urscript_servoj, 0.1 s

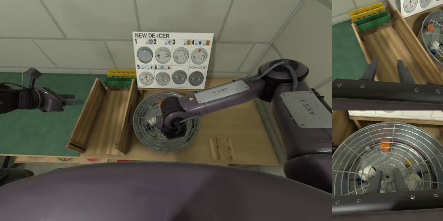R joints 82 15 -108 119 -77 -56 2, 414 9 140, 62 13 -77, 21 -98 0, 26. L joints 39 117 -60 124 -23 16 -97, 425 405 250, 56 -32 -77, -50 -87 0, 43. Torso joints 851. Base. Camera 122 4 686, 51 1 -86, 3 -100 0
servoj([1.4387, 0.2608, -1.8818, 2.0696, -1.3438, -0.9709, 0.0274]) # right
rq_move(194) # right
servoj([0.6729, 2.0501, -1.0531, 2.1581, -0.4056, 0.2806, -1.7003]) # left
rq_move(155) # left
set_torso([0.851])
set_base([0.000, 0.000, 0.0000])

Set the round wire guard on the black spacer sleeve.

servoj([1.4311, 0.2702, -1.8985, 2.0456, -1.2819, -0.9811, -0.0333]) # right
rq_move(255) # right
servoj([0.6725, 2.0494, -1.0536, 2.1565, -0.4052, 0.2816, -1.7008]) # left
set_base([0.000, 0.000, 0.0002])
